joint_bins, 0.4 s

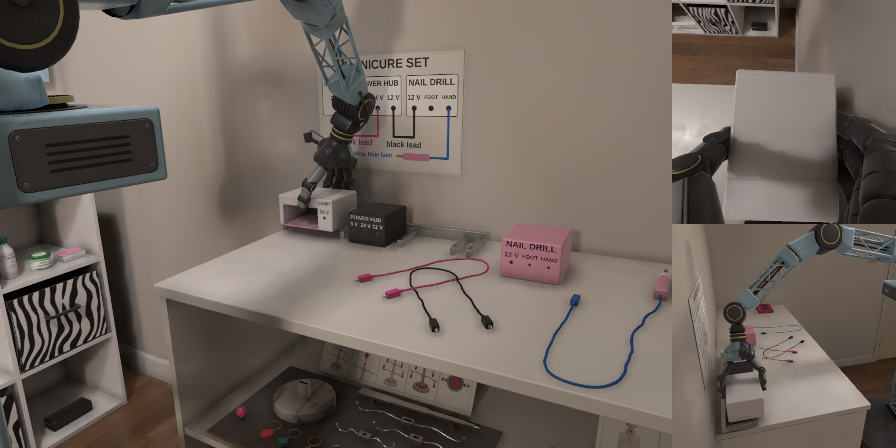R joints -8 73 17 58 11 49 -4, 875 352 96, -7 41 -91, 99 17 0, 121, tips 0 -74 176, 30 71 178, 0 71 178, -30 70 178. Torso joints 657. Base. Camera -128 -655 420, 70 66 -27, 68 -73 -4

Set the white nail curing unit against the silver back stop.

128 131 128 124 127 130 127 178 128 128 128 128 128 128 128 128 128 128 128 128 128 128 128 128
